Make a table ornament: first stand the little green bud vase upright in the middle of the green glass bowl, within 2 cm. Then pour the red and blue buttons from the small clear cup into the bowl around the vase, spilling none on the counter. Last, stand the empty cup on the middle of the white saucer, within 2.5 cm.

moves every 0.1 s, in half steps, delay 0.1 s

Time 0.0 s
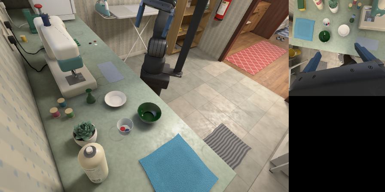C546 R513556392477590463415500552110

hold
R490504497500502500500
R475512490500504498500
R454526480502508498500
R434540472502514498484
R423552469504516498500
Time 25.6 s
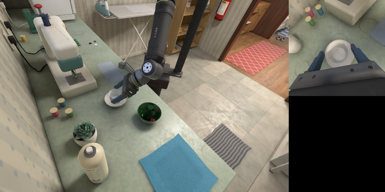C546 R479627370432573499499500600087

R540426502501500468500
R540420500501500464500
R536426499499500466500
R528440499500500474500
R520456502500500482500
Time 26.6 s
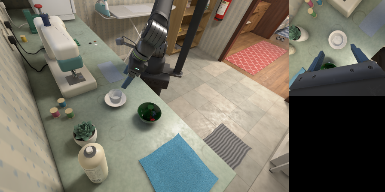C546 R491603370459591499499501600087

hold
hold
hold
hold
hold
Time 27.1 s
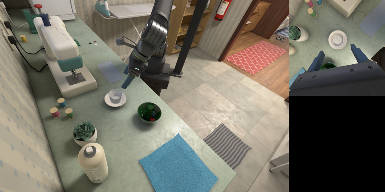C546 R491603370459591499499501600087

hold
hold
hold
hold
hold
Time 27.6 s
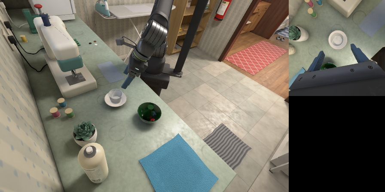C546 R491603370459591499499501600087

hold
hold
hold
hold
hold
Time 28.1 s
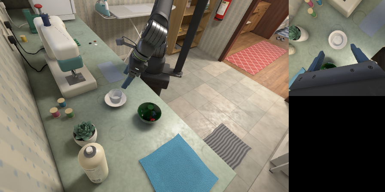C546 R491603370459591499499501600087

done
